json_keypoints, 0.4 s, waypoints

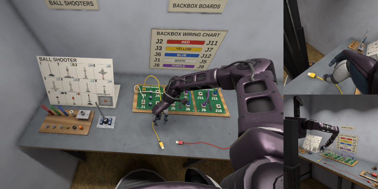R 354 -155 943, -49 -4 -87, -7 100 -1, 16, tips 13 19 105, 13 60 105, 5 37 62, -8 33 55, -18 33 50. Base. Camera 123 -17 1526, 58 -11 -81, -19 -98 0
{"arm": {"points": [413.5, -149.9, 1047.1, 355.6, -172.8, 942.9, 353.2, -136.4, 942.6], "thumb": [12.9, 19.3, 105.0], "index": [12.8, 59.7, 105.5], "middle": [5.4, 36.9, 62.0], "ring": [-8.4, 33.5, 55.3], "little": [-18.0, 32.9, 50.0]}, "base": [0.0, 0.0, 0.000]}

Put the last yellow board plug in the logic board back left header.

{"arm": {"points": [379.0, -141.9, 954.9, 306.6, -165.1, 860.4, 303.9, -129.2, 860.4], "thumb": [13.0, 19.3, 105.0], "index": [12.8, 59.7, 105.4], "middle": [5.4, 37.0, 62.0], "ring": [-8.4, 33.4, 55.2], "little": [-17.8, 32.9, 50.1]}, "base": [0.1, 0.1, 0.000]}
